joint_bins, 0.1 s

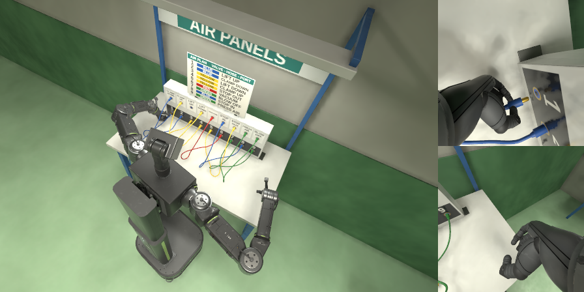R joints 86 104 -81 127 89 -65 84, 394 -374 1051, 9 62 -78, 65 -63 -42, 14, tips 14 21 91, 14 58 91, 6 37 63, -8 34 56, -17 33 50. L joints 81 74 -116 65 142 -39 87, 532 506 868, 65 -67 -35, 8 -40 91, 3, tips 14 -27 91, 15 -48 92, 6 -37 53, -8 -36 46, -19 -35 43. Torso joints 739. Base. Camera -244 -444 2212, 50 30 -81, 63 -77 10

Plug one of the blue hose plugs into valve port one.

128 128 128 128 128 128 128 45 128 128 128 128 128 128 128 128 128 128 128 128 128 128 128 126 126 129 125 130 127 126 0 128 128 128 128 128 128 128 128 128 128 128 128 128 128 128 128 128 128 128
